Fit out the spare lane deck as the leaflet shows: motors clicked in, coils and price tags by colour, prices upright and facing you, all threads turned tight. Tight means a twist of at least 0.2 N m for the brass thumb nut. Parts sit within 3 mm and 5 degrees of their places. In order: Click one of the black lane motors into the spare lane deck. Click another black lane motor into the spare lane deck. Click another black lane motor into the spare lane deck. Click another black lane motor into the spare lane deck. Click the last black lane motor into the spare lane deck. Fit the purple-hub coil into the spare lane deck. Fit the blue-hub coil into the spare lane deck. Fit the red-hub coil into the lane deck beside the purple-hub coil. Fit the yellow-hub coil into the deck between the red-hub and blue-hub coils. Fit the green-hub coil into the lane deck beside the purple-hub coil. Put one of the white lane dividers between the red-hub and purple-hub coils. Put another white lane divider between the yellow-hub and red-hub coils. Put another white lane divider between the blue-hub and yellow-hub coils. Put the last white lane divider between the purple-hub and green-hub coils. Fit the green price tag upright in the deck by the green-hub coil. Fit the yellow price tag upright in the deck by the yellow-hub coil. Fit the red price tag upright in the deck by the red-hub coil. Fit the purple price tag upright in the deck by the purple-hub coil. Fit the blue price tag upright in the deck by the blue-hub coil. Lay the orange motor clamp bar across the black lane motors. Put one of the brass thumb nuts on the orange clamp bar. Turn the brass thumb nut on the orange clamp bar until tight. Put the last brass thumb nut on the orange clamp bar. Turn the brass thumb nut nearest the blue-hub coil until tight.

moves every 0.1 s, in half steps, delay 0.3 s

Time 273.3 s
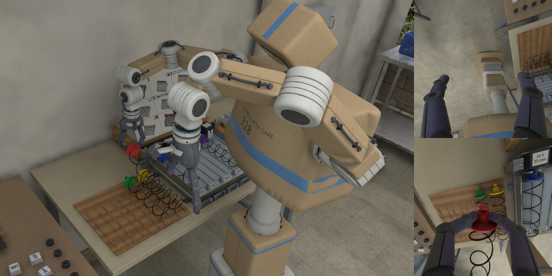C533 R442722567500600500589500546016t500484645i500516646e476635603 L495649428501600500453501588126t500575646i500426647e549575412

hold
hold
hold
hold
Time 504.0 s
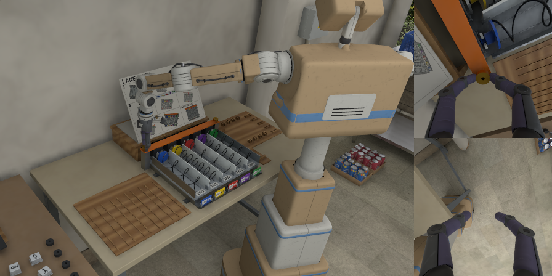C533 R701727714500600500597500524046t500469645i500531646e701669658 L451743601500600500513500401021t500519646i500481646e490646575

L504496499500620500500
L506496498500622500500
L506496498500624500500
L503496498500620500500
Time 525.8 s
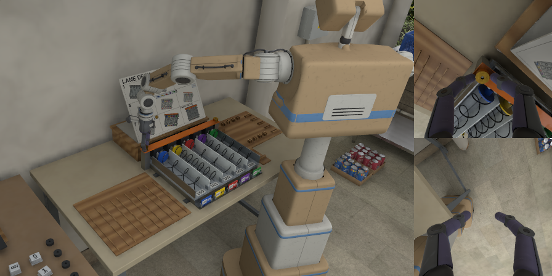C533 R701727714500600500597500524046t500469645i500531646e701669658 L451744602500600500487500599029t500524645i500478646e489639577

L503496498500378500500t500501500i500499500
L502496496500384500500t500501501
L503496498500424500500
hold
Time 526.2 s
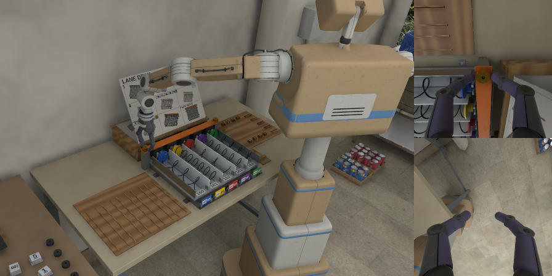C533 R701727714500600500597500524046t500469645i500531646e701669658 L451744601500600500416500555031t500524645i500476646e489641575

hold
hold
L504496499500504500500t500494500i500505500
L504498499500508500500
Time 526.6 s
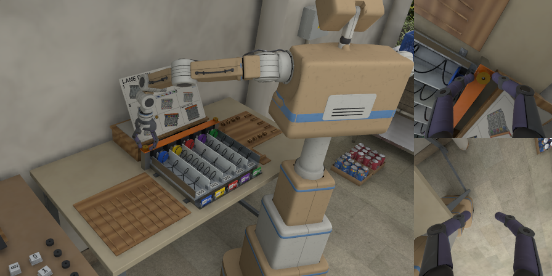C533 R701727714500600500597500524046t500469645i500531646e701669658 L451744601500600500403500524033t500525646i500476646e489642575

L504498499500518500500t500494500
L504496499500530500500t500500499i500505500
L504496499500562500500i500505500
L503496498500594500500t500494498i500506498
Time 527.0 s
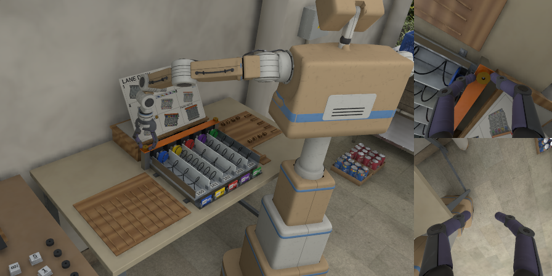C533 R701727714500600500597500524046t500469645i500531646e701669658 L451744601500600500405500530025t500521647i500480646e489642576

L503496498501610502500t500487496i500512495
L502496496500614500500t500484495i500518492
L502496496500616500500
L503496498500616500500
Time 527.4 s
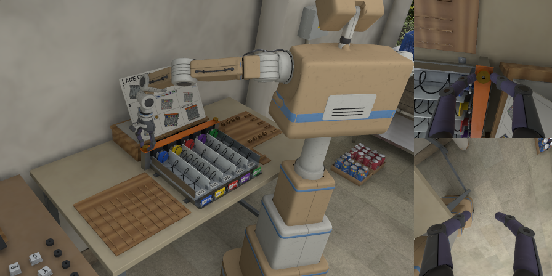C533 R701727714500600500597500524046t500469645i500531646e701669658 L451744602500600500436500577022t500520646i500481647e489641576

L503496498500616500500
L502496499500612500500i500519492
L502496499500614500500
L502496499501608502500
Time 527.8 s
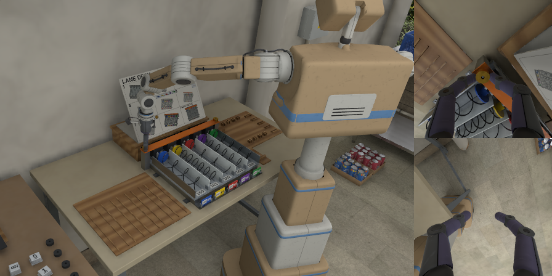C533 R701727714500600500597500524046t500469645i500531646e701669658 L451744601500600500512500599021t500519646i500482646e489639576

L501494502501570502500
L501494502500528500500
hold
hold
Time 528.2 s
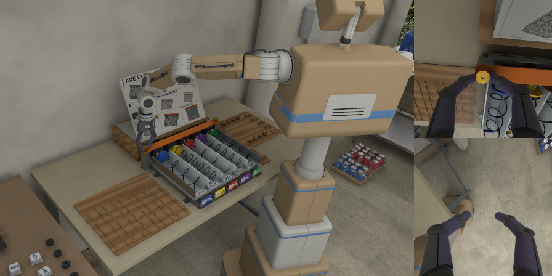C533 R701727714500600500597500524046t500469645i500531646e701669658 L451744601500600500572500569020t500519646i500482646e488638577

L501496502501494502500t500490497i500514495
L501496502501482502500t500497499i500505499
L501494502501450502500t500501500i500499500
L501496502503416500500t500503500i500497500
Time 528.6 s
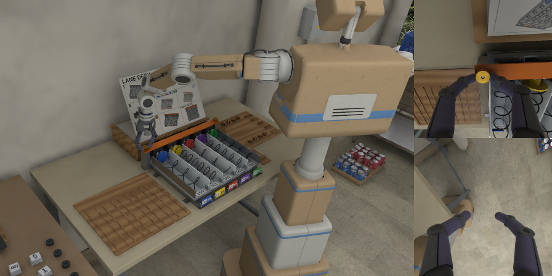C533 R701727714500600500597500524046t500469645i500531646e701669658 L451744601500600499572500569021t500519646i500482646e488638577

L503496500503396500500t500504500i500496500
L504496499500394500500e502504506
L504496499500396500500
L503496498500394500500t500501500
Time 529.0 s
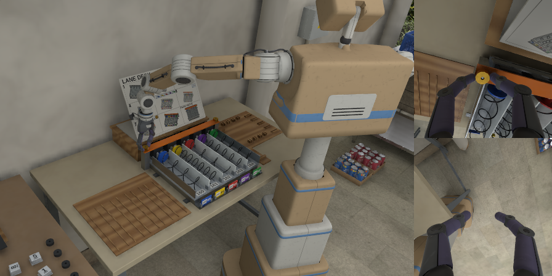C533 R701727714500600500597500524046t500469645i500531646e701669658 L451744601500600500531500595027t500522646i500478647e488639576

L505496496500396500500t500501500i500499500
L503496498500400500500t500501500
L503496498500434500500
hold
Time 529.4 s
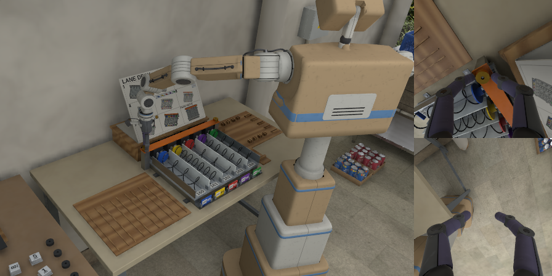C533 R701727714500600500597500524046t500469645i500531646e701669658 L451744602500600500459500591031t500524646i500476647e489640576

hold
L503496498500500500500
hold
hold
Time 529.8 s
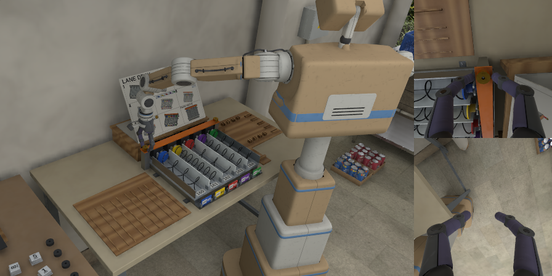C533 R701727714500600500597500524046t500469645i500531646e701669658 L451744601500600500434500575032t500525646i500476647e489641576

L504496499500504500500t500495500i500506500
L504496499500506500500
L504496499501506502500t500495500
Lt500499500i500506500
L503496498500502500500t500493497i500511496
L503498498500504500500t500479491i500530486
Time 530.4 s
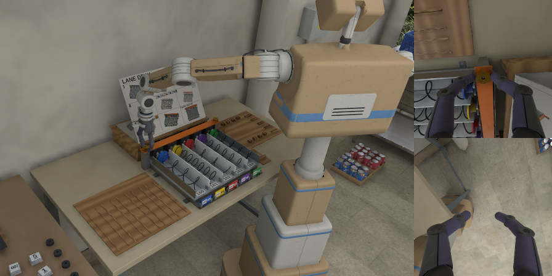C533 R701727714500600500597500524046t500469645i500531646e701669658 L451744602500600500436500577025t500521646i500480647e489640576

L503498498500516500500t500468483i500543472
L503496498500528500500t500466480i500546467
L503496498500536500500t500466481i500546468
L503494498500536500500
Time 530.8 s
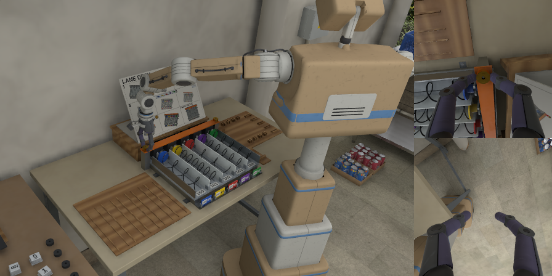C533 R701727714500600500597500524046t500469645i500531646e701669658 L451744601500600500440500580020t500519645i500483646e489640576

L503494498500524500500
hold
hold
L503494498501512502500
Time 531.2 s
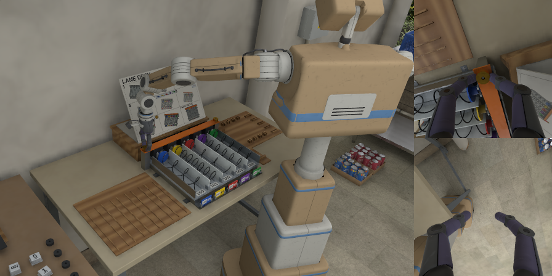C533 R701727714500600500597500524046t500469645i500531646e701669658 L451744601500600500458500591019t500518645i500483646e489640576

L503494498501526502500
L503494498500532500500
L503494498500532500500
L503494498500532500500
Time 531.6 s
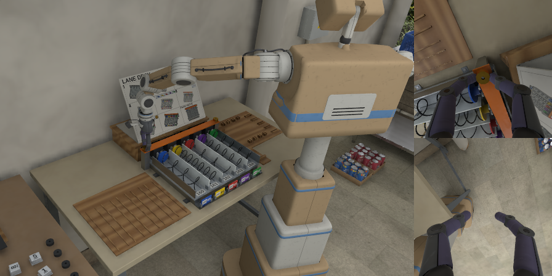C533 R701727714500600500597500524046t500469645i500531646e701669658 L451744601500600500464500593019t500518645i500483646e489640576

L503494498500530500500
L504494499500520500500
hold
hold
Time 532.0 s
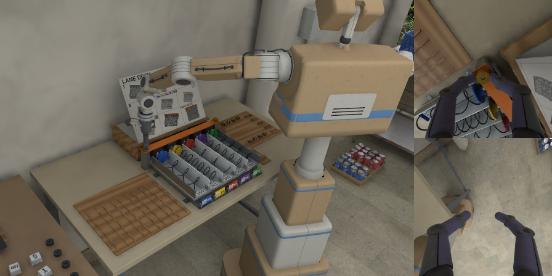C533 R701727714500600500597500524046t500469645i500531646e701669658 L451744601500600500486500599019t500518645i500483646e489640576

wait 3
L503494500
hold
hold
L503494500501512502500
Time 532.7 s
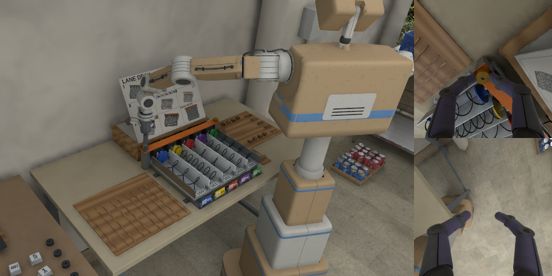C533 R701727714500600500597500524046t500469645i500531646e701669658 L451744601500600500491500600019t500518645i500483646e489640577

L503494500501522502500
L503494500501526502500
L503494500500526500500
L503494500500518500500
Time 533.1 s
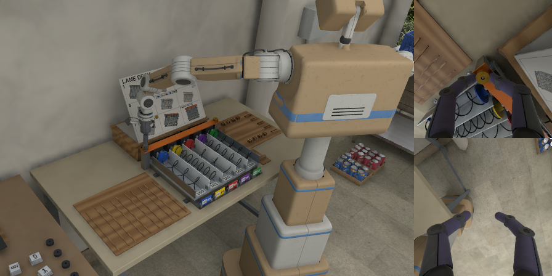C533 R701727714500600500597500524046t500469645i500531646e701669658 L451744601500600500495500600019t500518645i500482646e489639576

hold
hold
hold
hold
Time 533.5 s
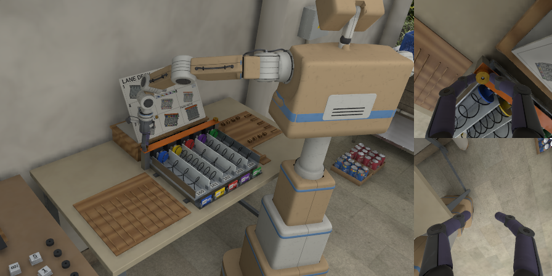C533 R701727714500600500597500524046t500469645i500531646e701669658 L451744601500600500508500600019t500518645i500482646e489639577

Le503510500
Le503518500
hold
Le506518501
Le506522501
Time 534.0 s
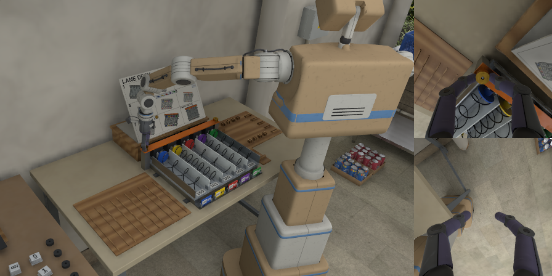C533 R701727714500600500597500524046t500469645i500531646e701669658 L451744601500600500508500600019t500518645i500482646e489641576

Le505524504
Le505520504
Le506520505
hold
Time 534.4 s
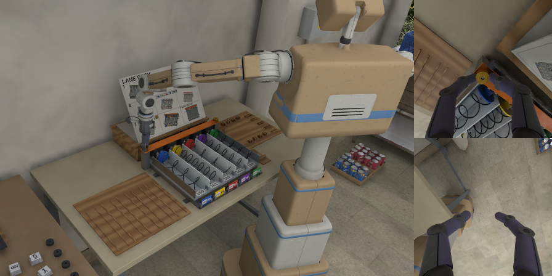C533 R701727714500600500597500524046t500469645i500531646e701669658 L451744601500600500508500600019t500518645i500482646e490644576

Le506518505
Le506520505
Le508520507
hold
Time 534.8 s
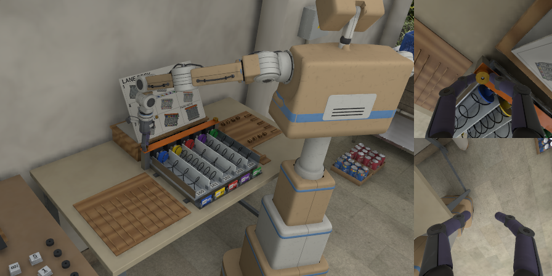C533 R701727714500600500597500524046t500469645i500531646e701669658 L451744602500600500508500600019t500517645i500482646e491648576

Lt500472486i500542474e506514505
L504492499t500488495i500520492
Lt500501500i500500501
L504492499t500503500i500498500
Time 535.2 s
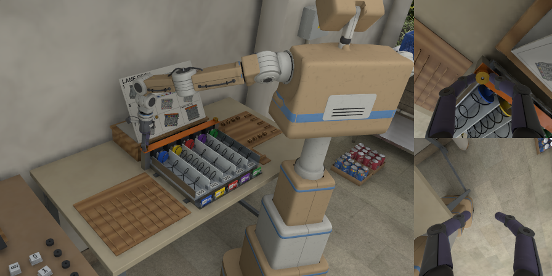C533 R701727714500600500597500524046t500469645i500531646e701669658 L451744602500600500509500600019t500517645i500482646e492651576

L504492499t500505500i500496500
L503478498t500513500i500489499
L505460496t500511501i500488499
L514434492t500507501i500491499
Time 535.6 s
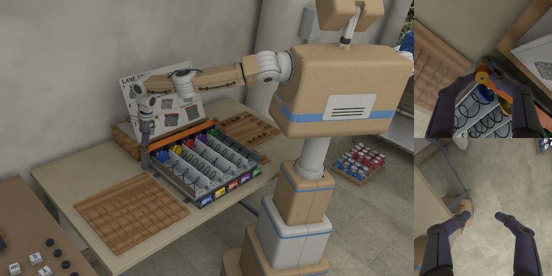C533 R701727714500600500597500524046t500469645i500531646e701669658 L451744602500600500509500600026t500521645i500478647e492651575

L527412489i500497500e484440437
L541394484e483416432
L554386481i500501500
L557382482i500501500
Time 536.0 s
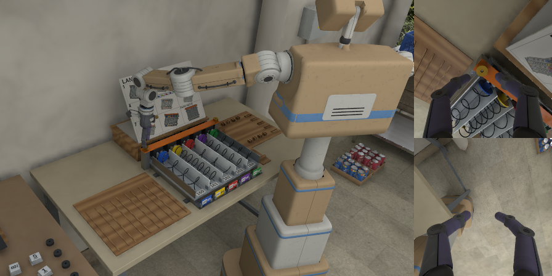C533 R701727714500600500597500524046t500469645i500531646e701669658 L453732601499600500510500600047t500531646i500468646e489644566

L555380480
L553376480e520366470
L548374481e533364480
L543376484e539384485
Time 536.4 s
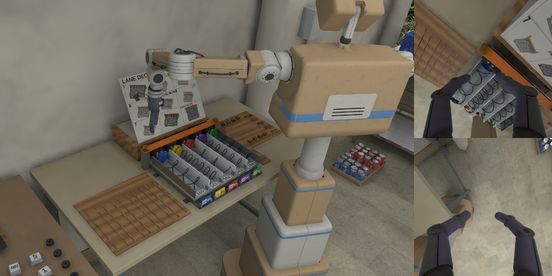C533 R701727714500600500597500524046t500469645i500531646e701669658 L464706598499600500510500600046t500531646i500469646e488620555

L539382488e543400487
L530402490e539422492
L521428491
L512460496
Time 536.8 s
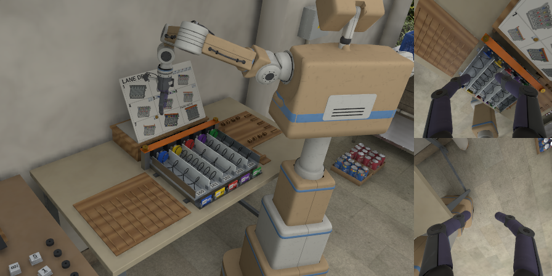C533 R701726714500600500597500524046t500469645i500531646e701669658 L472682595499600500510500600046t500531646i500469646e496595550

L506480498
hold
hold
hold
